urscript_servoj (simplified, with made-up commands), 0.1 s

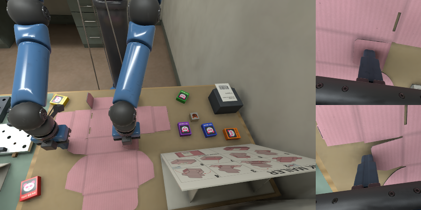R joints -5 25 50 -1 -75 4, 561 -178 34, 0 -1 -100, -1 100 -1, 0. L joints -17 33 33 0 -67 17, 562 67 21, 0 0 -100, 0 100 0, 0. Torso joints 824. Base. Camera 790 111 623, -55 14 -83, 12 99 8
right: servoj([-0.0832, 0.4339, 0.8757, -0.0101, -1.3093, 0.0767])
right: rq_move(255)
left: servoj([-0.2985, 0.5802, 0.5772, 0.0007, -1.1611, 0.3011])
left: rq_move(255)
set_torso([0.824])
set_base([0.000, 0.000, 0.0000])

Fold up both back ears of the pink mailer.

right: servoj([-0.1077, 0.4180, 0.9642, -0.0031, -1.3839, 0.0978])
right: rq_move(252)
left: servoj([-0.2975, 0.5979, 0.5297, 0.0018, -1.1309, 0.3005])
left: rq_move(251)
